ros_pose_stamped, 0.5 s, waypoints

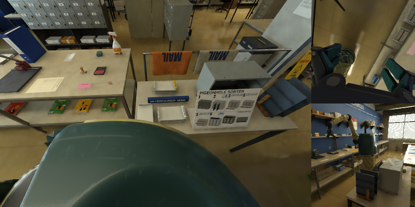R 737 -321 543, 0 0 -100, 0 -100 0, 112. Base. Head 82 53. Camera 61 72 763, 8 60 -80, 99 -14 0
pose: {position: {x: 0.7371, y: -0.3214, z: 0.5425}, orientation: {x: -1.000, y: 0.000, z: 0.001, w: 0.001}}
gripper: {position: 0.1119}
base: {forward: 0.0000, left: 0.0000, turn_left: 0.000}
head: {pan: 1.430, tilt: 0.926}

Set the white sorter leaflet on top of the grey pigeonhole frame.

pose: {position: {x: 0.7366, y: -0.3209, z: 0.5430}, orientation: {x: -1.000, y: 0.000, z: 0.000, w: 0.000}}
base: {forward: 0.0001, left: 0.0000, turn_left: 0.314}
